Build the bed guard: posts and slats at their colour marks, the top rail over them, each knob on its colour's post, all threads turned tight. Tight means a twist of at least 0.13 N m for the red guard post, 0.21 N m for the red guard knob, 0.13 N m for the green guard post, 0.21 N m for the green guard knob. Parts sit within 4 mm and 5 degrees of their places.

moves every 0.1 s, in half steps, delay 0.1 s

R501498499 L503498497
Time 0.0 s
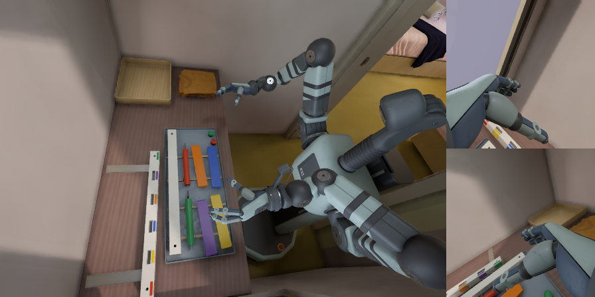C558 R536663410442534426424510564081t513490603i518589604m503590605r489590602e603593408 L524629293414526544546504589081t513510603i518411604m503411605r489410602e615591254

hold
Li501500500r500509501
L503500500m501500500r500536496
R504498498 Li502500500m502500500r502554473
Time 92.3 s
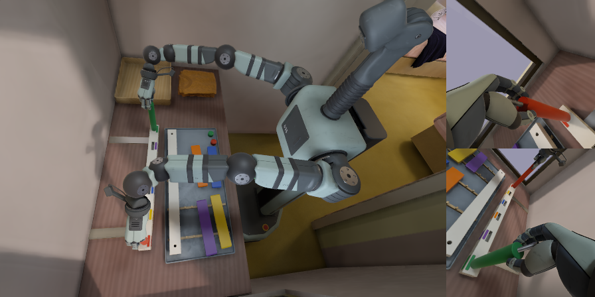C558 R455683406500600499477498403020t512524604i520557605m504554604r491535548e530627431 L468683276500600501497499600021t513479604i520446605m505445605r491466549e540629312

R508496494500522500500 L508498497501522501500r500499498
R508496494500536500500 L510498495500536500500
R508496494500548500500t505523492m501491497 L510500495499546501500
R507496495500554500500 L508498497499552501500t500484496r500499499
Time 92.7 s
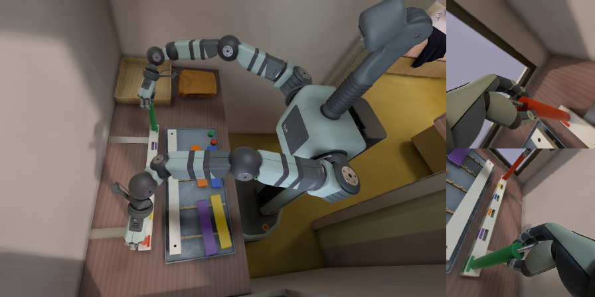C558 R455683406500600498459498409020t510523604i520557605m504554604r491536547e531618433 L468683276500600501516499599021t513479604i520446605m505445605r491465547e540622312

R507496495501554501500 L507498498500554500500t500482495i498509498m499509497
R505498494501554501500 L504500498500554500500t500480494i498510497m499510496
R504498496500554500500t506524491 L504500498500554500500t501477492i498511496m499511495
R504498496500554500500 L506500500500554500500
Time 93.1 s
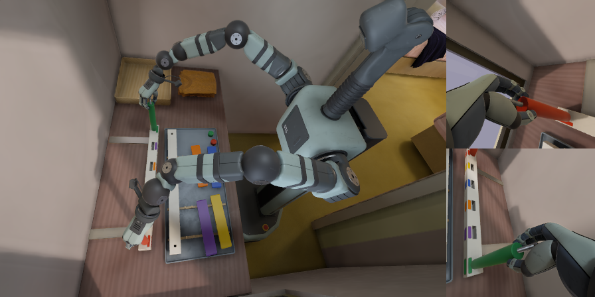C558 R455683406499600499427499431020t510523604i520556605m505554605r491536547e535603431 L468683277500600501552500585021t513479604i520446605m505445605r491464547e544604303

R504498496500550500500 L504500498501550501500
R504498496500532500500 L504498498501530501500t501479493
hold
L503498500500502500500t499485496i499508498m501508497
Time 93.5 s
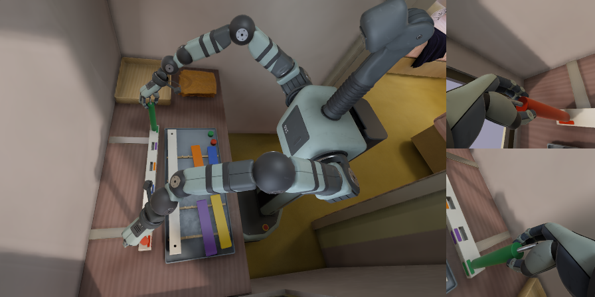C558 R455683406499600499411499455020t511523604i520557605m505554605r491536547e538596427 L468683277499600501574500567021t513478604i520446605m504445605r491464547e548597296

Rt507524491 Lt499486496
R503498494500502500500 L504498498500502500500t500483495i499509497m501510496
R503496494500510500500 L506498497500510500500t501481494i498511497m500511496
R503498494500522500500 L506498497500522500500t501479493i498512496m499513495
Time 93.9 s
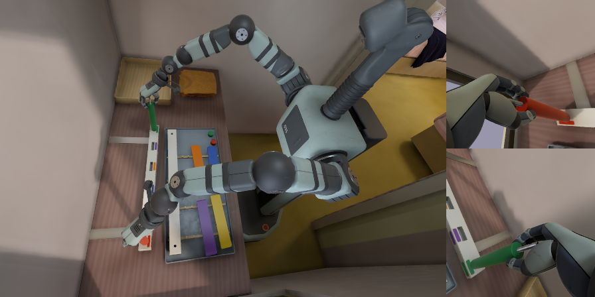C558 R455683406499600499410499456020t512523604i520557605m505554605r491536547e538596427 L468683277499600501575500566021t512478604i520446605m506444605r491464547e548597296

R504498493500536500500 L504498496500536500500
R504496493500546500500 L504498496500548500500
R504498493500552500500 L504498496500552500500m500512495
R503498494500554500500 L504498496500554500500
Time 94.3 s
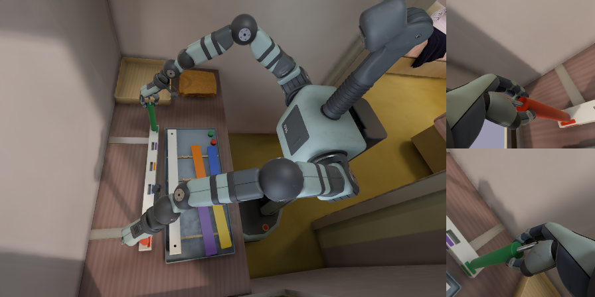C558 R455683406499600499402499482020t513523604i520557606m505554605r491536547e538594423 L468683277500600500591500542021t512479604i520446605m505445605r491464547e551595291

R503498494500554500500 L503498497500554500500
R503498494500554500500 L503498497500552500500
R501498496500554500500 L503498497500552500500
R501498496499550501500 L503498497500550500500
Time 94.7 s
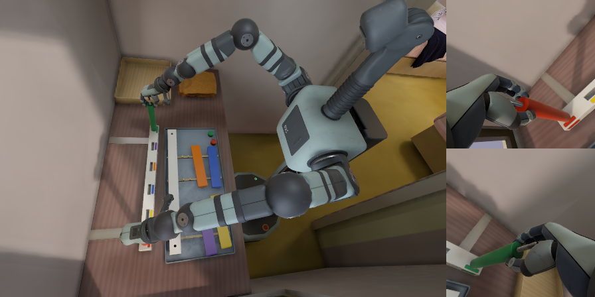C558 R455684405499600499402499520020t513523604i520557606m505554605r491536547e538593415 L468683276500600500600500505021t512479604i520446605m506445605r491464547e553595283

R501498496499532501500 L503498497500532500500
R501498496500514500500
L503498500500502500500
Lt501485496i499507498m499509497
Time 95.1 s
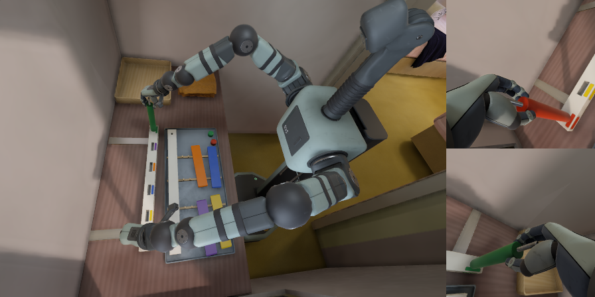C558 R455684405499600499408499538020t513523604i520557606m505554605r491536547e537594409 L468683276500600500599500486021t512479604i520446605m506445605r491464547e554597279

hold
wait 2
L500498500
L499498501
hold
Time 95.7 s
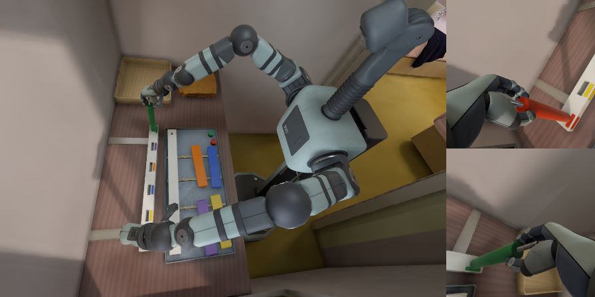C558 R455684405499600499408499539020t513523604i520557606m505554605r491536547e537595409 L468682276500600500599500486021t512479604i520446605m505445605r491464547e553598279

Lt502481494i498508497m500509496
Lt502479494i498509497m500510496
Lt503477492i498510496m500511495
R501498499500504500500 L501498501500504500500
R500498497500514500500 L500498500500514500500i499510497
R499498499500526500500 L501498499501526501500
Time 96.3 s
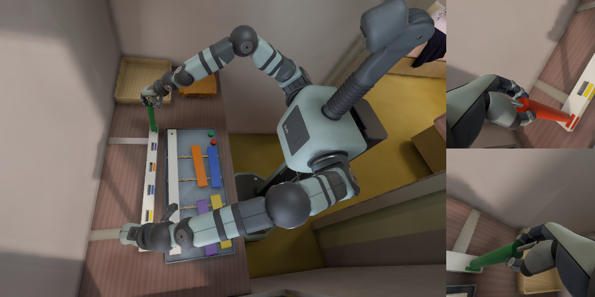C558 R455684405499600500409499541020t513523604i520557606m505554605r491536547e537595409 L467683276500600500599500484021t512479604i520447604m505446605r491464547e553598279

R497498497497540500500 L501498499501540501500
R500498497499548501500 L501498499500546500500t501480494i498509497m500510496
R500498497500552500500 L501498501500550500500t500484496i498507498m500508497
R500498500500552500500 L501498501500550500500t500482495i498508498
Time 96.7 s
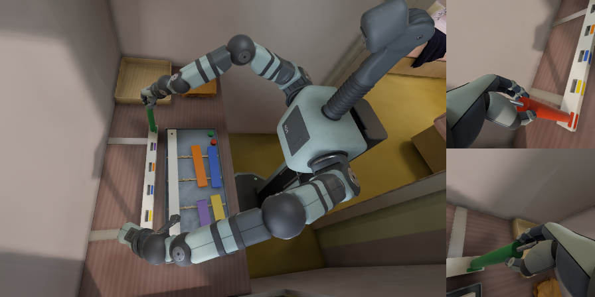C558 R455684405499600499424500565020t514523604i520557606m505554605r491536547e535599403 L467682276500600501590500456021t513479604i520447605m505446605r491464547e553603275

R501498501500552500500 L501498501500550500500t501479494i498509497m500510496
R502498504500552500500 L503498503499550501500t501476492i498510496
R502498507500554500500 L502498504499550501500
R504498504499544501500t503524491i498486495 L503498503500540500500
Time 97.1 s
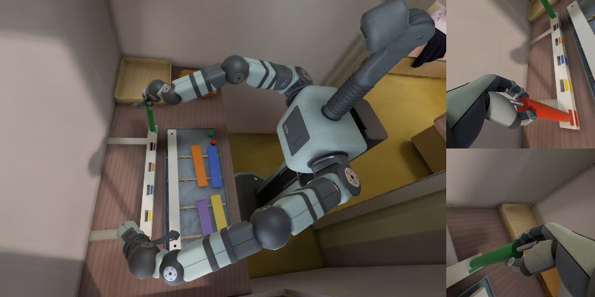C558 R455684405500600499452501588020t514523604i520557606m505553605r491536547e533611393 L467682276500600500568501427021t513479604i519446605m506445605r491464547e550615272

R504498501 L503498500500520500500t501477492
R504498501500506500500 L504498501
hold
hold
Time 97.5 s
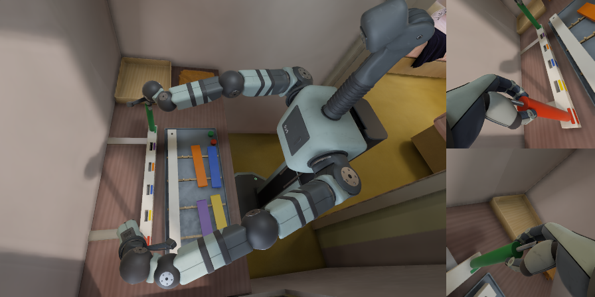C558 R455684405500600499466501594020t514523604i521557605m505553605r491536547e532623389 L467682275500600500557500418021t515479604i519446605m506445605r491464547e548628272

Lt498478492m499511495
Rt501514496i498492498m500496498 Lt499487497i499506498m499506498
R502498504499498501500t500501500i500499500m500499500 Lt500499500i500501500m500501500
R500498503t500499500i500501500m500501500 L501498501501496501500t500501500i500499500m501500500
R499498504500496500500 L500498500500494500500m501499500
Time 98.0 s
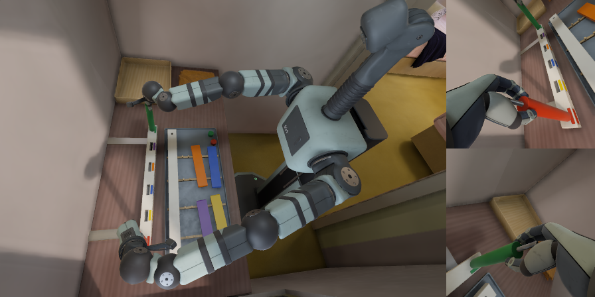C558 R455684405500600499466501594021t514522605i520558605m505554605r491536547e532623389 L467682275500600500557501418022t515480604i520445605m505445605r491464547e548628272

R499498501t501500500i500501500m500501500 L501500501500494500500t499500500i500499500
R499498501500496500500i500501500m500501500 L503500503500496500500t499501500m500499500
R500500506500486500500t501497500i500505500m500504500 L504498504500488500500t500504500i499497500m500496500
R503500508500468500500t501494499i500508500m500510499r500499504 L503496506500468500500t499506500i500492500m499492500r500501504
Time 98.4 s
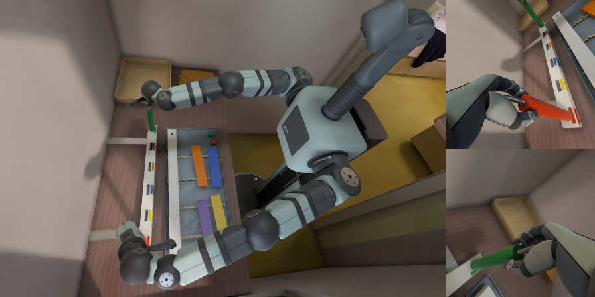C558 R453684404500600499463501593026t513519605i521559605m505556605r491536547e532623389 L466683275499600501560501420026t515481604i520443605m506444605r491464547e548627272

R506498508500446500500t500493499i500506500m500509500r500498505 L505496507500444500500t499504500
R507496504499422501500t499495499i499502500m500505500r500498505 L506494508500422500500i500496500r500501504
R507496501499404501500t499499500i499499500r500499504e514414600 L507494504500406500500t499500500i500499500r500501504
R506500500499392501500t499501500r500500503 L506498503500394500500r500501504
